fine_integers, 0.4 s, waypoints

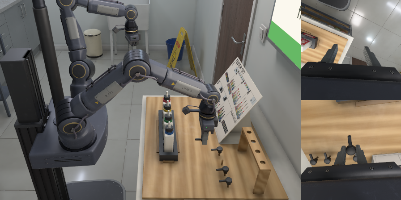R 602 -209 117, 0 0 -100, 12 99 0, 24. L 320 328 295, 0 0 -100, -23 97 0, 67. Base. Camera 292 -1119 907, 7 84 -53, 100 -9 0
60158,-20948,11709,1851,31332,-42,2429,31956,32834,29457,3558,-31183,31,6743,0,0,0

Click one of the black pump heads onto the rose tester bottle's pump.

54063,-7207,18888,1746,31367,-25,1147,31952,32860,29456,3559,-31192,32,6743,5,-4,-1
